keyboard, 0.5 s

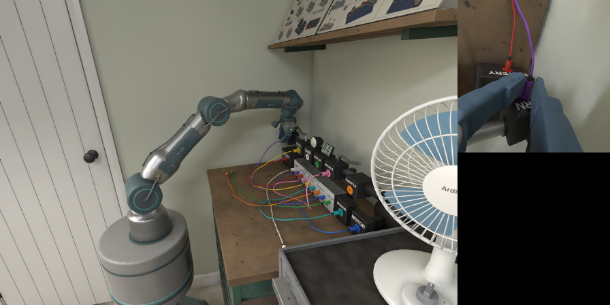R 251 402 1241, -8 85 53, -14 -53 84, 16. Base. Camera 568, -3 35 94, 100 7 0

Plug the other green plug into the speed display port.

> a76 r18 s42 k1 q17 l12 x16
